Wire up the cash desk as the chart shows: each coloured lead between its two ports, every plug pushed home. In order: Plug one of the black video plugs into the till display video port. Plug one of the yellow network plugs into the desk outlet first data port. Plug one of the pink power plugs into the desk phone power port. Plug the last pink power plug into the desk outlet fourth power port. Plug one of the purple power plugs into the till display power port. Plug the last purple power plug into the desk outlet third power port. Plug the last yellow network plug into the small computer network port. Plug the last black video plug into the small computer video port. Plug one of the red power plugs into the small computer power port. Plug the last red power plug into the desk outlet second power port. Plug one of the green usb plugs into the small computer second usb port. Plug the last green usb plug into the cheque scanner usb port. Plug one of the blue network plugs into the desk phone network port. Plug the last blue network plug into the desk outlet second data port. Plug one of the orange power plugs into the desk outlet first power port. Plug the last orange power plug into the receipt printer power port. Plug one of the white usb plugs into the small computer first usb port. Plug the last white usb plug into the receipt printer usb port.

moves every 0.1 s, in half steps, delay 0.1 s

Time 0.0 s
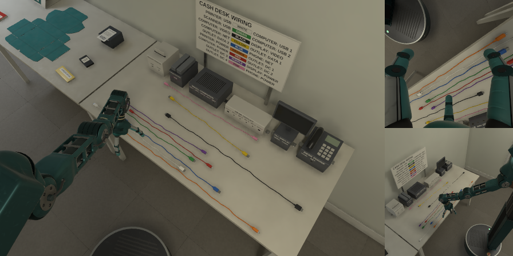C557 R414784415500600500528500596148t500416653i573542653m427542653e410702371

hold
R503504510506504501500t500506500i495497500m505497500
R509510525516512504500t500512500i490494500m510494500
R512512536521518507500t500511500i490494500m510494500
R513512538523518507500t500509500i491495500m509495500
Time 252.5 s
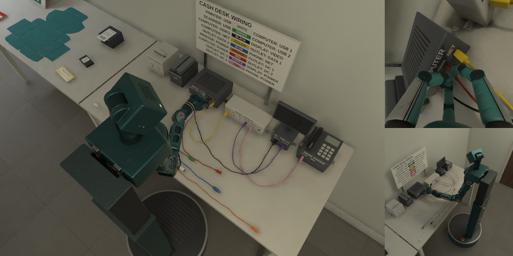C557 R514806488548564560461577450003t500504644i511506652m489506651e467790380

R512504516
R512504518
R512506518
hold
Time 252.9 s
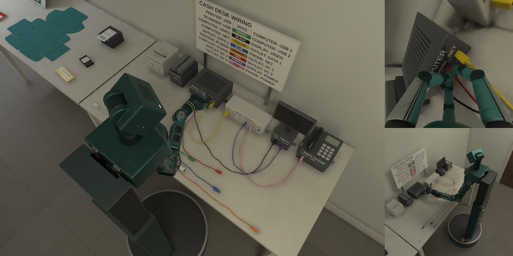C557 R515806489548564560461577450003t500504643i511506652m489506651e468790381

hold
hold
R503502506t500507494i477487484m523487484
R498500500t500500501i499500500m501500500
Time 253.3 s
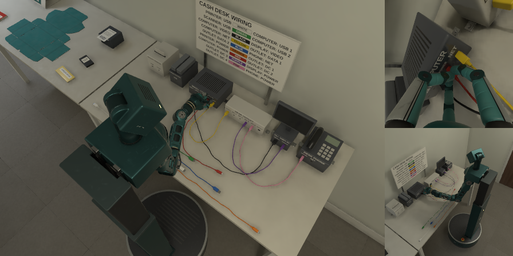C557 R515806489548564560461577450003t500504643i511506652m489506651e468790381

Rt500499500i501500500m499500500
R498502500t500498500i501500500
Ri501500499m499501499
R498502500t500497500i501501499m498501499
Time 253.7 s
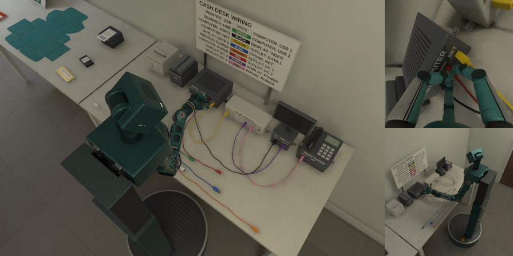C557 R515806489548564560461577450005t500503644i514508653m488507652e468790381

R496498499t500496500i502501499m497502499
R495496495m496502500
R491490491i502501500
R486486482i501500500m498501501
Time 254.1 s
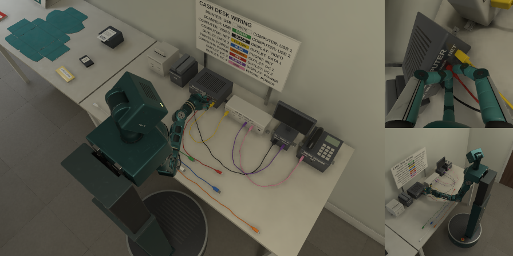C557 R514806488548564560461577450007t500499643i516509652m486508651e467790380

R477480473t500493504i499500500m500500501
R472478464t500489506
R480476465t500488507i500500501
R490478470t500491505
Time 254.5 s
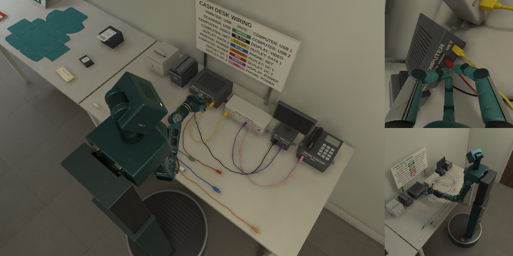C557 R509801482548564560461577450014t500490648i516509652m484509652e466792375

R498486484t500494503
R501496494t500496501
hold
hold
R516468504509498489500t500497501i502501500m498501501
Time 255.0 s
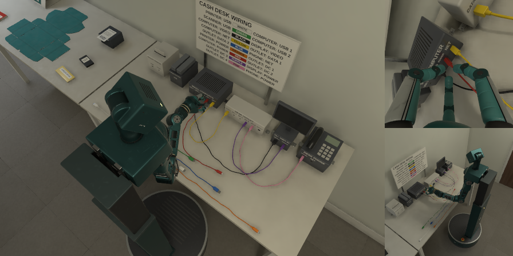C557 R509799479548564560461577450020t500482652i516509653m484509652e465792372

R529436508519498478500
R531422506520496472500t500498500m498501500
R528424504518494472500
R524424501516494470500
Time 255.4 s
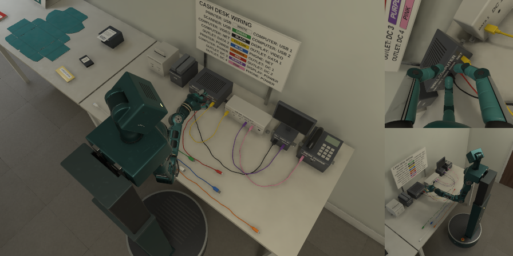C557 R513790480553553566469584456023t500480653i518510653m483510653e466792372

R520424501516494468500
R514426498514492468500
R511432495510490467500
R507438495506490467500
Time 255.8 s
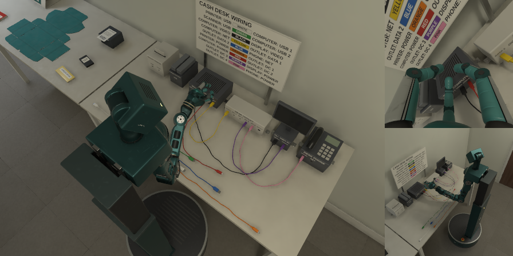C557 R518772480560530574494594466025t500479652i518510653m482510652e466792371

R505446495502490466500
R501452494498490466500
R499458494494490465500
R499468494488490466500
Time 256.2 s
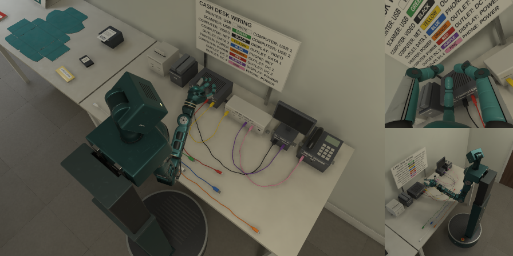C557 R519760480559514579520593469025t500479652i518510653m482510652e467792371

R501480492484490468500
R503494490478492471500
R505504489475494473500
R512516485473498474500
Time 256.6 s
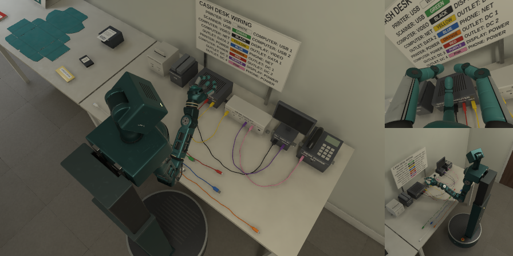C557 R519755478556509582543581461025t500479652i518510653m482510652e468792370

R518522482471500476500
R523528479468502482500
R527532475468504486500
R532538470467508490500
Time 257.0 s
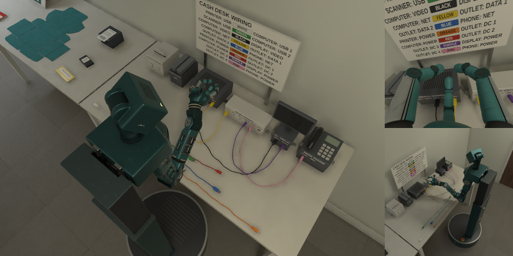C557 R522760474558517580556563446025t500479652i518510653m482510652e469792369

R537540466467510492500
R537540462467512494500
R537536460468512496500
R538536454470514498500
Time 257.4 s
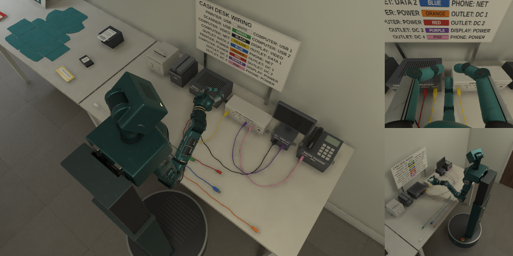C557 R530768467565530570556544429025t500479652i518510653m482510652e470792368

R539536450470516498500
R537536444470518500500
R538536438471520502500
R539534432471524502500
